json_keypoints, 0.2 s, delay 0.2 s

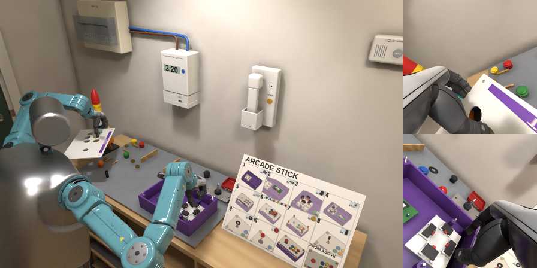R 437 -445 108, 0 0 -100, 100 -2 0, 20, tips 15 23 125, 15 71 126, 7 44 74. L 502 210 184, 3 2 -100, -88 -47 -4, 65, tips 15 -7 124, 21 -88 125, 4 -86 126. Base. Camera -236 -981 842, 71 53 -46, 60 -80 -1
{"right": {"points": [437.6, -445.4, 228.3, 417.6, -444.6, 108.3, 457.4, -445.3, 108.3], "thumb": [15.0, 22.6, 124.6], "index": [15.4, 71.1, 125.9], "middle": [6.7, 43.7, 73.8]}, "left": {"points": [498.1, 208.2, 303.7, 464.4, 190.4, 182.2, 539.4, 230.1, 185.3], "thumb": [15.4, -6.9, 124.3], "index": [21.0, -88.1, 125.3], "middle": [4.3, -85.6, 125.7]}, "base": [0.0, 0.0, 0.000]}

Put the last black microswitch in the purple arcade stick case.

{"right": {"points": [437.6, -445.5, 228.1, 396.8, -444.4, 108.2, 478.2, -445.7, 108.1], "thumb": [14.9, -4.1, 124.8], "index": [19.3, 98.2, 126.2], "middle": [3.5, 71.5, 118.9]}, "left": {"points": [498.5, 208.4, 304.4, 470.8, 193.8, 183.4, 532.6, 226.5, 185.5], "thumb": [17.6, -37.0, 120.3], "index": [20.4, -68.4, 123.4], "middle": [4.4, -76.3, 124.4]}, "base": [0.0, -0.2, 0.000]}
